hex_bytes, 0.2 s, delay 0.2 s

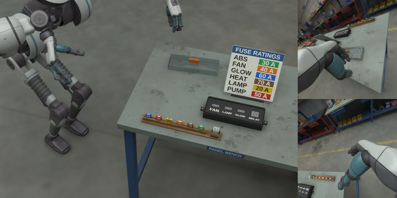R -340 1163 1335, 81 59 -7, -35 37 -86, 119, tips 21 -14 152, 30 130 154, 6 130 155. L 131 1334 1878, 4 100 -3, -44 4 90, 34, tips 21 -31 153, 34 -85 155, 9 -85 155. Base. Camera 1494, -1 72 70, 100 1 0

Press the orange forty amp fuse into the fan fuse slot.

80080080080080080000080080080080080080080080080080177F81A7F87BD8FAB69800800800800800800800800800800800800
